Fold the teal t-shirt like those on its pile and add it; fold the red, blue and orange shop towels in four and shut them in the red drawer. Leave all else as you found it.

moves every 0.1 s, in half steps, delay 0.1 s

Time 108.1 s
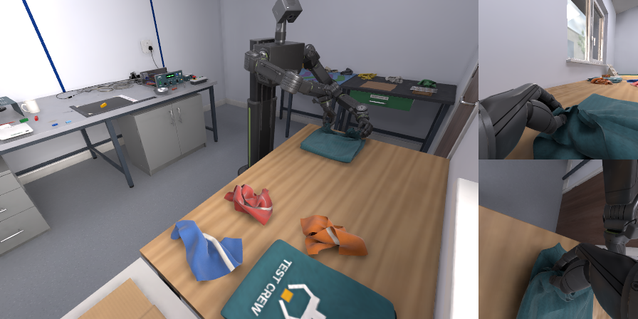C533 R629645564468583454591540509003t514534603i518551606m504550605r489546602l477546592e565573539 L666645533444562444463541583001t515464603i517450606m504451605r489457602l477455592e659615645

hold
hold
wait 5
R498500499 B500501499
R497500498500498500500 L500498500500498500500 B499502498
R498500496 B498503497
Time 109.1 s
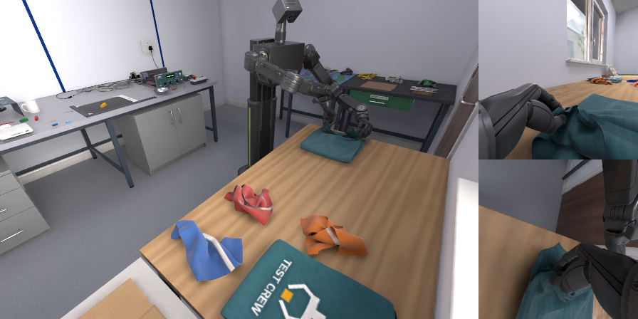C533 R629645564468583454591540509003t514534603i517551605m504549605r489546603l477546592e565573540 L665645532444562444463541583001t515464603i517450606m504451605r489457602l477455592e659615645

R498498496 L500498500 B497504496
R498498496500498500500 L501498498498496499500 B497506494
R497498494500496500500 B496507493
R498498492 L502498497500496500500 B495508492
R497498489498496499500 L502498497500496500500 B495508491
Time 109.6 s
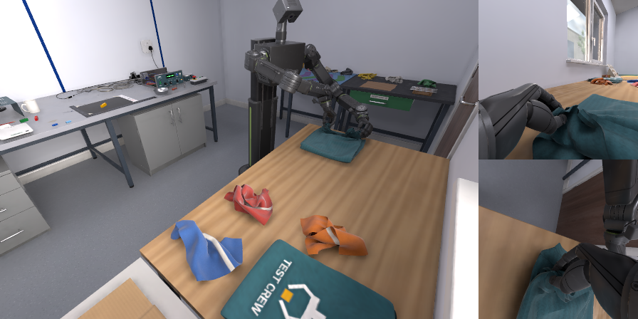C533 R629645564468583454591540510003t514534603i517551605m504549605r489546603l477546592e563573542 L666645532444561444463542583001t515464603i517450606m504451605r489457602l477455592e661615646

R497498489498494499500 L502498497500494500500 B495509490
R498500487500494500500 L505498496500494500500 B494511489
R498500487500494500500 L505498496500494500500 B493512488
R499498488500494500500 L506498497500494500500 B493512487
R498498486500494500500 L505498496500492500500 B493513487
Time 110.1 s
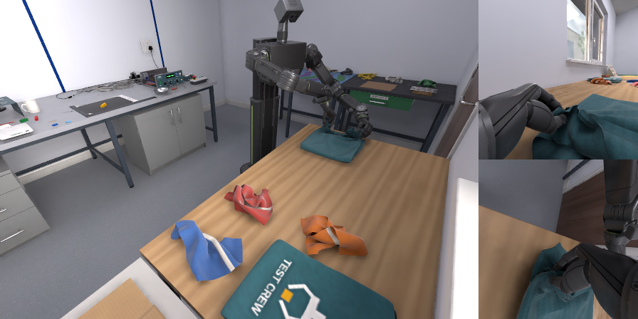C533 R629645564468583453591540509003t514534603i517551605m504549605r489546603l477546592e561572547 L665645533444561444463542583001t515464603i517450606m504451605r489457602l477455592e664615647

R497498483500492500500 L504498493500492500500 B492514486
R499498484500492500500 L505498494500492500500 B492514485
R498498486500492500500e495488496 L507496495500492500500 B492514485
R498498486501492498500e494488495 L507498494500492500500 B492514485
R499500484501492498500e491496496 L505498494499492497500 B491515485
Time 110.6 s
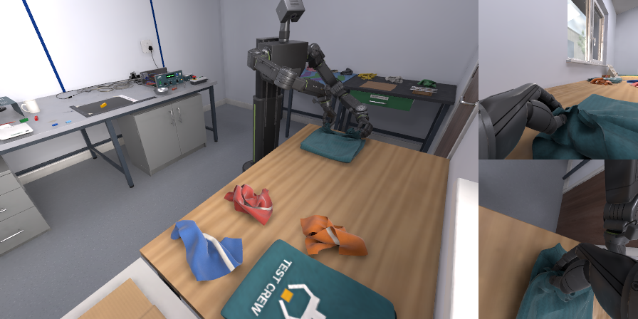C533 R629645564468583453591541509003t514534603i517551605m504549605r489546603l477546592e559571552 L666645532444561444463541583001t515464603i517450606m504451605r489457602l477455592e668615647

R498500484500492500500e491498496 L505498493499492497500 B491515485
R498498484500492500500 L506498496500492500500 B492514485
R498498484498494499500 L507498494500492500500 B492514485
R497500481500494500500 L507498494500492500500 B492514485
R498500484500494500500 L504498495500492500500 B492514486
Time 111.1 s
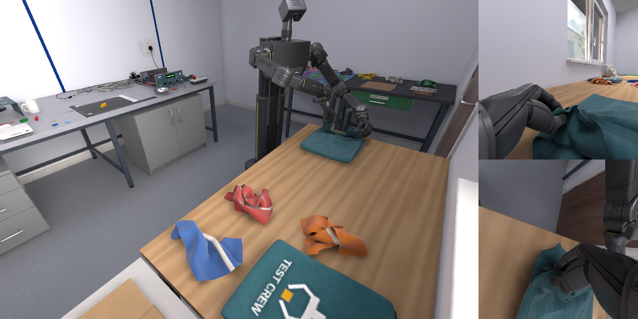C533 R629645564468583454591540509003t514534603i517551605m504549605r489546603l477546592e557570558 L665645532444561444463542583001t515464603i517450606m504451605r489457602l477455592e672614648

R497498486500492500500 L506496496500492500500 B492513487
R498498487498492499500 L506498496500494500500 B493513487
R498498487 L504498495500494500500 B493512487
R498498487500494500500 L504498495500494500500 B494511488
R497498489500494500500 L503498497 B494510489
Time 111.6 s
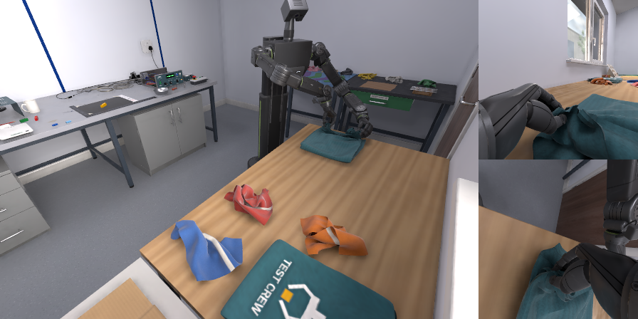C533 R629646564468582453591540509003t514534603i517551605m504549605r489546603l477546592e555570565 L666645533444561444463541583001t515464603i517450606m504451605r489457602l477455592e677614649

R497498491501494498500 L503496497499494497500 B495509490
R499500491 L503498497 B495508492
R498498493500496500500 L503496497500496500500 B496508493
R498498493 L502498499500496500500 B496507494
R499498496500496500500 B497505495
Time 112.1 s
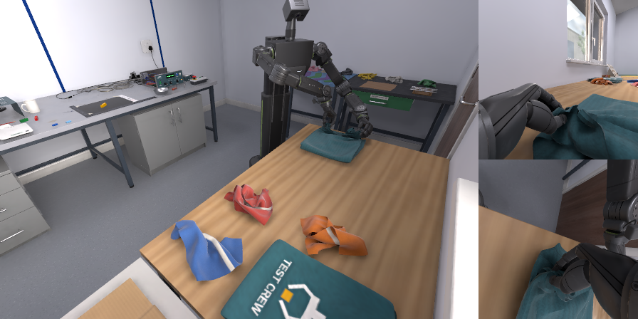C533 R629645564468583453591540510003t514534603i517551605m504549605r489546603l477546592e554570570 L666645532444561444463542583001t515464603i517450606m504451605r489457602l477455592e680613649

L500498500 B498503496
R497498497 L498498499500498500500 B499502497
hold
R496500499 L496498499 B499501499
R496500501
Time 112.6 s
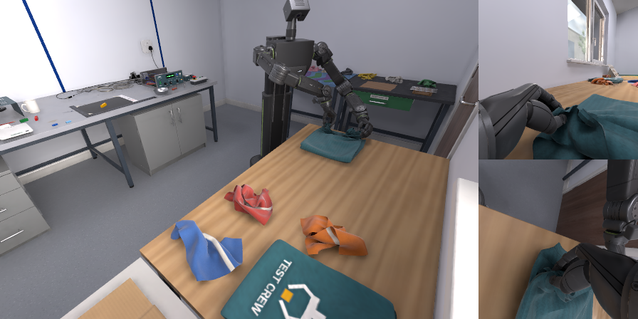C533 R629645564469583453591540510003t514534603i517551605m504549605r489546603l477546592e554569571 L666645532444561444462542583001t515464603i517450606m504451605r489457602l477455592e681613649

R496498501 B499502498
B499504496
R496498499500498500500 L498498501500498500500 B499505495
R496500499500496500500 L499498504 B499506495
R497500497 L499498504500496500500 B498507494
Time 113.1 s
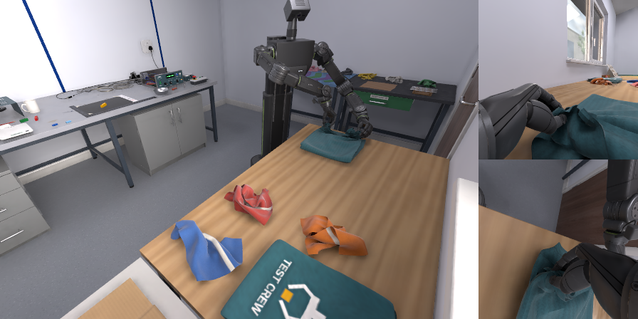C533 R629645564468583454591540510003t514534603i517551605m504549605r489546603l477546592e554569573 L666645532444561444463542583001t515464603i517450606m504451605r489457602l477455592e683613648

R495498497500496500500 L499498504500496500500 B498508492
R494498499500496500500 L501496504500496500500 B498509491
R495498497500496500500 L501496504500496500500 B497510490
R495500497500494500500 L501498502500494498500 B497511489
R495498497500494500500 L501496504500494500500 B497512488
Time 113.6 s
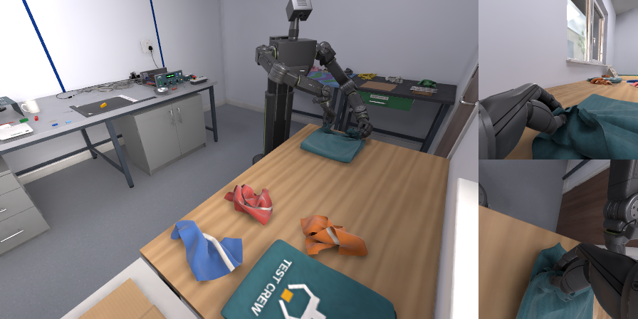C533 R629645564468583454591540509003t514534603i517551605m504549605r489546603l477546592e554569576 L665645532444561444463541583001t515464603i517450606m504451605r489457602l477455592e689611648

R495498495500494500500 L502496502500494500500 B496512488
R495500495500494500500 L501498504500494500500 B496513487
R493498494498494500500 L499496504500494500500 B496514486
R493498495498492500500 L501496504500492500500 B496515486
R495498495500492500500 L501498504500492500500 B496515486
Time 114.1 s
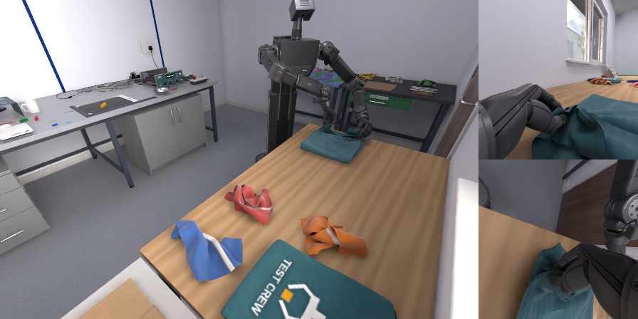C533 R629645564468583454591540509003t514534603i517551605m504549605r489546603l477546592e554569580 L665645532444561444463542583001t515464603i517450606m504451605r489457602l477455592e697606645

R495500495500492500500 L503498507500492498500 B496515485
R493500493500492500500 L501498506500492498500 B496516484
R493500493500492500500 L503496505500492500500 B496517484
R493498493500492500500 L503498505500492500500 B496517484
R495498493500492500500 L503498504500492500500 B496516484
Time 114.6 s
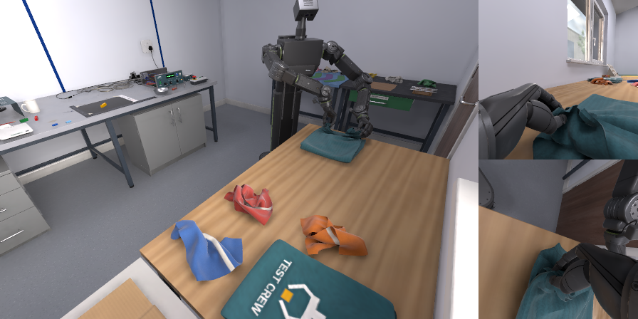C533 R629645564468583453591541509003t514534603i517551605m504549605r489546603l477546592e555568587 L666645532444561444463542583001t515464603i517450606m504451605r489457602l477455592e708601640

R493498493500492498500 L502498504500492500500 B495516483
R492498495500492498500 L502498504500492500500 B495516483
R492498495500492500500 L501498506500492500500 B496517484
R494498496500492500500 L504498504500492500500 B496517484
R495500492500492500500 L504498504500492500500 B496516484
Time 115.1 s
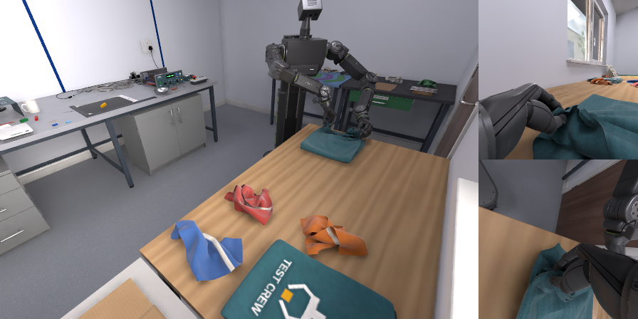C533 R629645564468583454591540509003t514534603i517551605m504549605r489546603l477546592e556568593 L666645532444561444463541583001t515464603i517450606m504451605r489457602l477455592e714600637

R494498494500492500500 L502498504500492500500 B496515485
R492498494500492500500 L500496504500492498500 B496515486
R492498496500492500500e502492498 L500498504500492498500 B496515486
R494498496500494500500 L502498504500492500500 B496514486
R496498496498494500500 L502500506500494500500 B496513487
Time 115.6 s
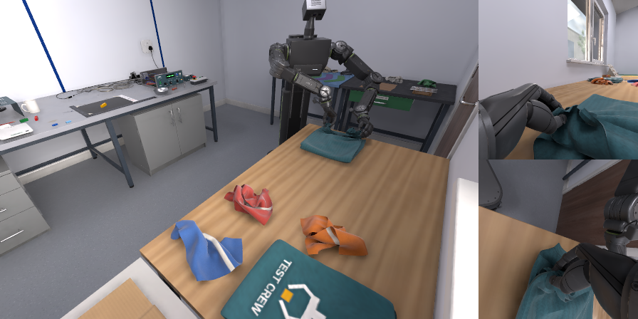C533 R629645564468583454591540510003t514534603i517551605m504549605r489546603l477546592e558567598 L666645532444562444463541583001t515464603i517450606m504451605r489457602l477455592e720599633

R494500496498494500500 L502498504500494500500 B497512488
R494500496500494500500 L500498504500494500500 B497512488
R494500496500494500500 L500498504500494500500 B497511489
R496498496 L500498504 B497510490
R496498498500496498500 L502498504500496500500 B497509491
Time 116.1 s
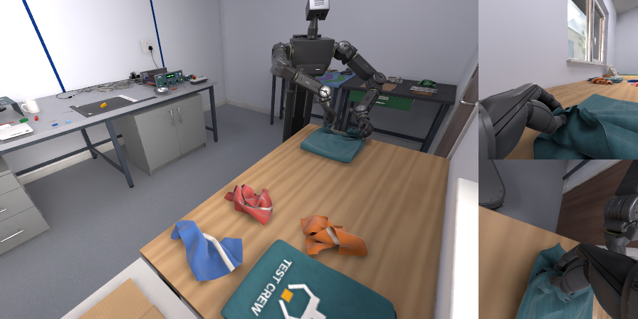C533 R629646564468583453591541510003t514534603i517551605m504549605r489546603l477546592e559566602 L666645532444561444463541583001t515464603i517450606m504451605r489457602l477455592e723599631

R496498498500496498500 L500498504500496500500 B498508492
R496498498500496500500 L500498504498496500500 B498507493
R496500498500496500500 L500498502 B499506495
L500498502500498500500 B499505496
L500496502500498500500 B499503496
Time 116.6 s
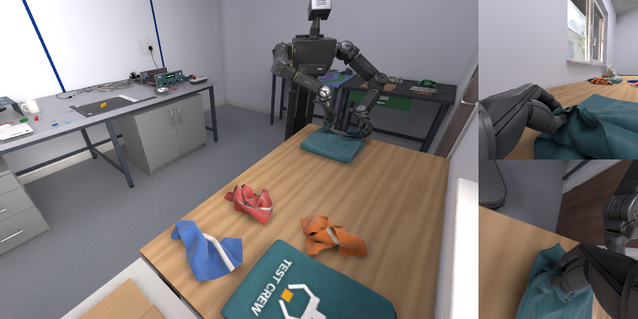C533 R630645564469583453591540510003t514534603i517551605m504549605r489546603l477546592e561566605 L666645532444561444463542583001t515464603i517450606m504451605r489457602l477455592e726599630

R498498502 B499502497
L498496502500498498500
L498498502
hold
hold
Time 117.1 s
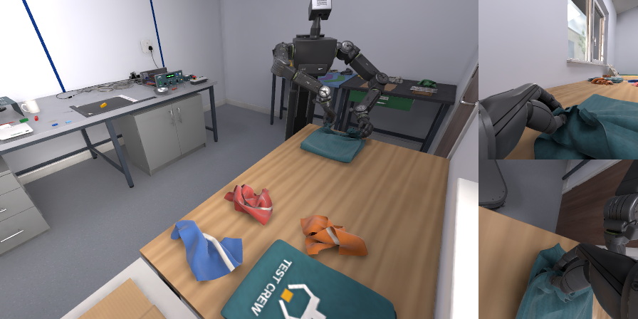C533 R629645564469583453591540510003t514534603i517551605m504549605r489546603l477546592e561566606 L666645532445562444462542583001t515464603i517450606m504451605r489457602l477455592e726599629

hold
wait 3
R498498504489500509500 L500496504494500504500
R500498506477500518500 L500494504487500511500
R503496508470500524500 L500492506481500513500
R503496508468500527500 L502492506481500515500
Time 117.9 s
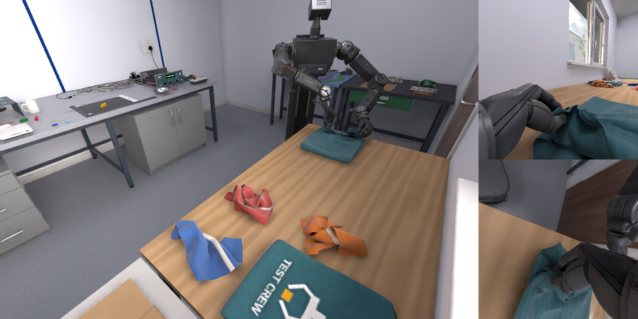C533 R629645564464577447588546506003t514534604i517550605m504549605r489546603l477546592e562566605 L666644532443557442461544581001t515464603i517450606m504451605r489457602l477455592e726600630

R502496506466500529500e538508497 L500492506481500515500
R500496506466500529500e534520499 L500492506481500515500
R500496506466500527500t501518492 L500492504479500516500
R503498508466500527500 L500494504479500516500
R502498506466500527500 L500492504479500516500
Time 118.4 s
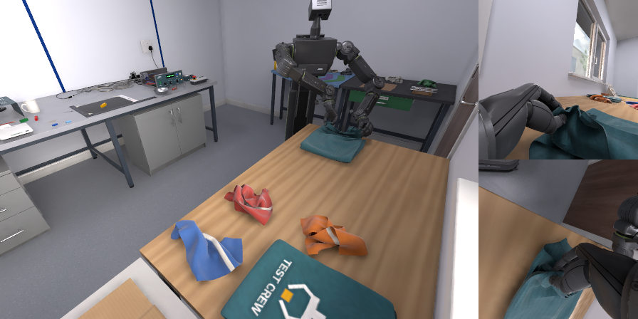C533 R629644564449551430576564492003t514533604i517550605m504549605r489545603l477546592e571568605 L667642533436540434455551574001t515464602i517450606m504451605r489457602l477455592e723606634

R502498506466500529500e544524505 L500492506481500515500
R500496506466500529500e539536507 L498492506481500517500
R500498506468500527500l500499500e531542510 L498492506481500515500
R498498506475500518500 L498494504487500511500
hold
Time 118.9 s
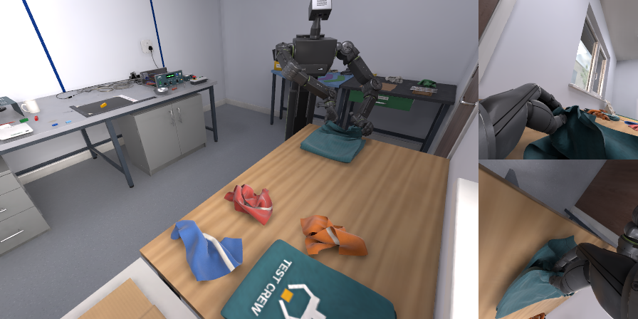C533 R630643565443523421563574476003t514533604i517550605m504549604r489545603l477546592e579574606 L667641533433523430449555567001t515464602i517450606m504451605r489457602l477455592e720609633

hold
hold
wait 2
R500500506 L504500504
R501502512502500500500e498508502 L509502507
R503504516 L513502509
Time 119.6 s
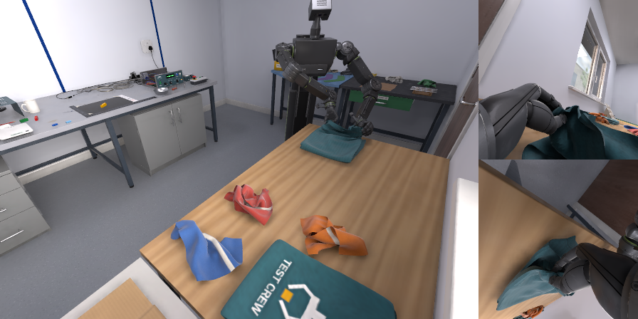C533 R630643566442521421562574474003t514533604i517550605m504549604r489545603l477545592e579575606 L668641534433522430449555566001t515464602i517450606m504451606r489457602l477455592e720609634

R503504518502500498500 L513502509
R503504518502500498500e506496500 L513502509
R501504518502500498500e508494499 L515502509
R501504516502500498500e508492499 L515502509
R503504516502500498500e508494499 L513502507
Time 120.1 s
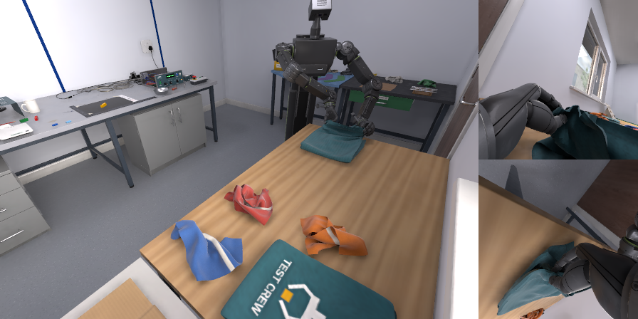C533 R631644569443523421563574475003t514533604i517550605m504549604r489545603l477545592e580575606 L671642535433522430449555566001t515464602i517450606m504451606r489457602l477455592e722608635

L508500505
R501500508
hold
L498498502
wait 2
R502502506502500498500 L503500508
R505504512506500496500 L507502512502500498500
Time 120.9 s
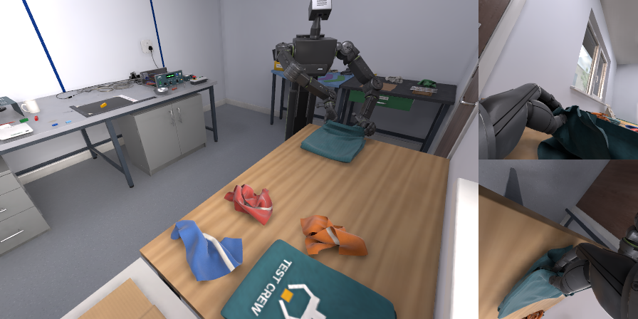C533 R631645570443523421563574476003t514533604i517550605m504549604r489545603l477545592e581575606 L672642536433522430449555566001t515464602i517450606m504451606r489457602l477455592e722608635

R507504516506500496500e496510502 L509504513
R507502516506500496500e494516504 L511504513502500496500
R505502514506502496500e492516505 L509502513502500496500
R505500512506500494500i500488496e490514503 L507500512504500498500
R503500510506500496500t500513495i500491497m500497499r500500499l500502500e490512503 L505498508t499490496i500511496m500505498r500499500l500499500
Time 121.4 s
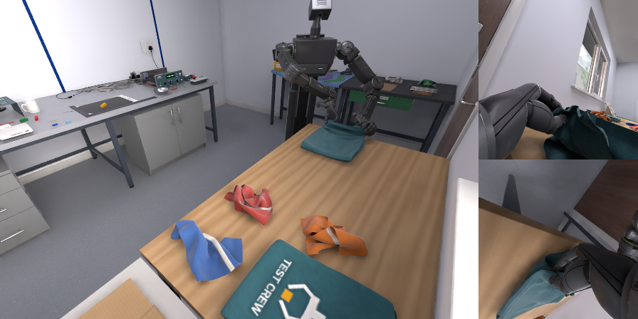C533 R633646573443528423565573479003t514533604i517550605m504549604r489545603l477545592e580577607 L674643538433524430450555567001t515464602i517450606m504451606r489457602l477455592e724607637

R502498506504500496500t499502499i500497499m500501500r500504499l500505500e490512503 L502498506502500498500t498501500i500504498m500501499r500495500l500495500
R500496504504500498500t498495501i499501500m500503501r500506500l500506500e490510503 L502498504t498509502i500499499m500498500r500492500l500494500
R498496504504500498500t498494501i500502500r500506500l500506500 L502498504502500498500t498508502l500494500
R498494504504500496500t499491500i500505500m500506501r500506500l500506500 Lt498511501i501494500m500494500r500492500l500493500
R498494504t499496500i500502500m500502500r500502500l500503500 L500496502502500498500t499505500i501497500m500498499r500497500l500495500
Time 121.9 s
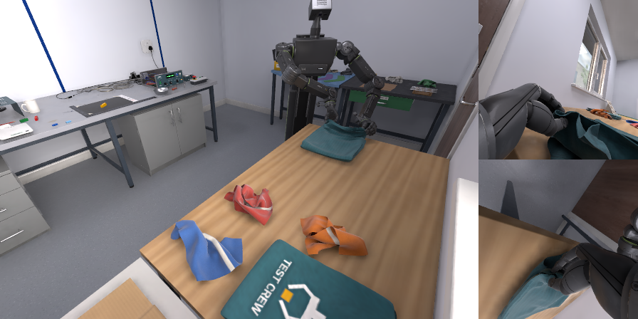C533 R634646574444533424567572481010t513529605i518551605m504551605r489551602l477551592e578579607 L675643539433527430450554568009t513471604i517449605m504449606r489450602l477450592e726606638

R498494504502500496500t500494500i500506500m500505500r500506500l500507500 Lt500507500i500494500m500494500r500493500l500492500
R498494504504500498500t500499500i500502500m500501500r500502500l500503500 L500498504502500498500t500501500i500498500m500498500r500498500l500497500
R498494504504500498500t500494500i500506500m500506500r500507500l500507500 Lt500506500i500493500m500493500r500493500l500493500
R500492506504500496500t500499500i500501500m500502500r500502500l500502500 L502498504502500498500t500502500i500498500m500498500r500498500l500498500
R501490510508500493500t500495500i500505500m500505500r500505500l500505500 L504496506506500496500t500506500i500495500m500494500r500494500l500494500
